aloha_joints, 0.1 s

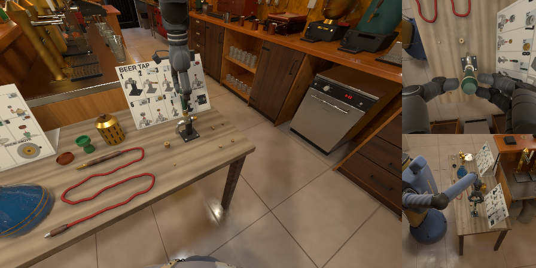R joints 129 12 -108 105 -72 34 163, 662 90 228, 0 -1 -100, 94 34 0, 31, tips 0 -30 158, 15 25 160, -15 23 160. Torso joints 482. Head 2 45. Camera 137 1 540, 71 3 -71, 4 -100 0
[2.245, 0.207, -1.883, 1.826, -1.250, 0.588, 2.838, 0.21, 0.000, -0.030, 0.158, 0.015, 0.025, 0.160, -0.015, 0.023, 0.160, 0.482, 0.038, 0.781]

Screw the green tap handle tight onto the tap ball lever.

[2.246, 0.207, -1.885, 1.827, -1.247, 0.588, 2.815, 0.21, 0.000, -0.031, 0.158, 0.015, 0.025, 0.160, -0.015, 0.025, 0.160, 0.482, 0.039, 0.781]
